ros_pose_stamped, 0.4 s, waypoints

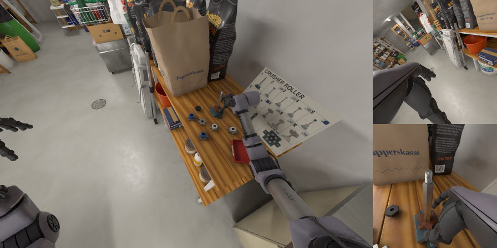R 654 -430 76, 20 43 -88, 83 -56 -9, 35, tips 15 12 124, 24 80 126, 5 44 74, -11 40 66, -27 38 59. L 593 425 311, 0 0 -100, -100 0 0, 96, tips 15 12 123, 26 -105 124, 5 -106 125, -16 -106 122, -40 -102 103. Base. Camera 226 -25 682, 52 -20 -83, -36 -93 0
right_pose: {position: {x: 0.6536, y: -0.4296, z: 0.0755}, orientation: {x: -0.862, y: -0.446, z: -0.190, w: 0.148}}
right_gripper: {position: 0.0346}
right_thumb: {thumb_x: 0.0148, thumb_y: 0.0123, thumb_z: 0.1243}
right_index: {index_x: 0.0235, index_y: 0.0803, index_z: 0.1257}
right_middle: {middle_x: 0.0050, middle_y: 0.0436, middle_z: 0.0737}
right_ring: {ring_x: -0.0113, ring_y: 0.0404, ring_z: 0.0661}
right_little: {little_x: -0.0271, little_y: 0.0377, little_z: 0.0592}
left_pose: {position: {x: 0.5926, y: 0.4246, z: 0.3106}, orientation: {x: -0.707, y: 0.707, z: 0.000, w: 0.001}}
left_gripper: {position: 0.0960}
left_thumb: {thumb_x: 0.0150, thumb_y: 0.0120, thumb_z: 0.1231}
left_index: {index_x: 0.0259, index_y: -0.1054, index_z: 0.1244}
left_middle: {middle_x: 0.0050, middle_y: -0.1062, middle_z: 0.1253}
left_ring: {ring_x: -0.0161, ring_y: -0.1063, ring_z: 0.1217}
left_little: {little_x: -0.0397, little_y: -0.1020, little_z: 0.1032}
base: {forward: 0.0000, left: 0.0000, turn_left: 0.000}

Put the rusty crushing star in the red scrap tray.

right_pose: {position: {x: 0.6615, y: -0.4211, z: 0.0527}, orientation: {x: -0.864, y: -0.443, z: -0.194, w: 0.144}}
right_gripper: {position: 0.0265}
right_thumb: {thumb_x: 0.0148, thumb_y: 0.0171, thumb_z: 0.1243}
right_index: {index_x: 0.0230, index_y: 0.0754, index_z: 0.1257}
right_middle: {middle_x: 0.0050, middle_y: 0.0433, middle_z: 0.0737}
right_ring: {ring_x: -0.0113, ring_y: 0.0394, ring_z: 0.0661}
right_little: {little_x: -0.0266, little_y: 0.0374, little_z: 0.0584}
left_pose: {position: {x: 0.5923, y: 0.4246, z: 0.3102}, orientation: {x: -0.707, y: 0.707, z: 0.000, w: 0.000}}
base: {forward: 0.0001, left: 0.0001, turn_left: 0.000}
